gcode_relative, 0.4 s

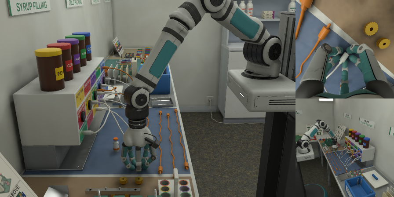R 553 287 814, 0 3 -100, 97 -25 -1, 27, tips 0 -21 145, 21 -7 145, 13 18 145, -12 17 145, -20 -6 145. Base. Camera 496 1192 1375, 2 -94 -33, -100 -2 -2

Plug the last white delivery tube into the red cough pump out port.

G91 G1 X-0.4 Y-1.2 Z6.8 A12.3 B1.0 C0.2 S24.0
